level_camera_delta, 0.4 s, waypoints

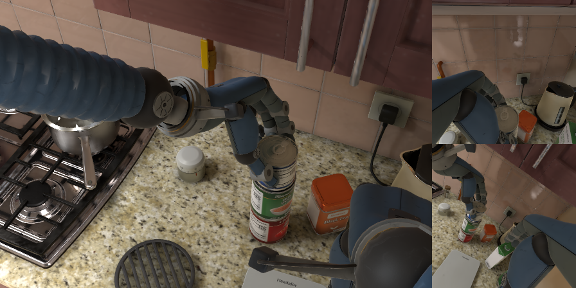R 176 645 315, 0 100 0, 41 0 91, 154, tips 26 -17 196, 37 167 199, 7 168 200, -22 168 194. L 93 704 575, 48 86 -16, -31 0 -95, 65, tips 28 -26 198, 37 -117 200, 7 -117 200, -22 -110 194. Camera 948, -1 76 65, 100 2 0

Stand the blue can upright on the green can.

R500500500500500500500 L491490501500500500511t499507500i500492500m500492500r500491500
